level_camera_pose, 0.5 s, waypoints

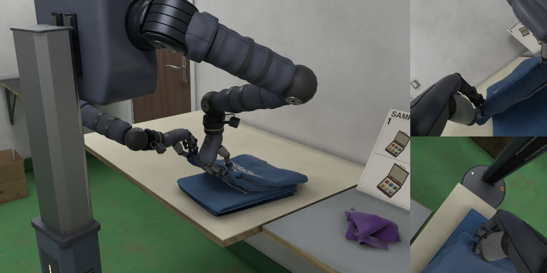R 57 554 1287, 51 79 33, -66 61 -44, 1, tips 16 35 124, 21 52 126, 3 50 125, -12 47 121, -28 49 109. L -49 553 1445, 51 79 34, -66 61 -44, 3, tips 13 -33 125, 21 -51 126, 5 -53 126, -13 -48 122, -27 -49 109. Base. Camera 1489, -1 32 95, 100 2 0
R514638572551579533434561456001t500500500i500500500m500500500r500500500l500500500 L488638611551579534434561456003t500500500i500500500m500500500r500500500l500500500 B500500500

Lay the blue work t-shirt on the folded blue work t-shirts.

R508646567554576535436564458000t501520492i499487495m501495498 L482646607554577535436564458000t504477492i499513495m500508496r500501500
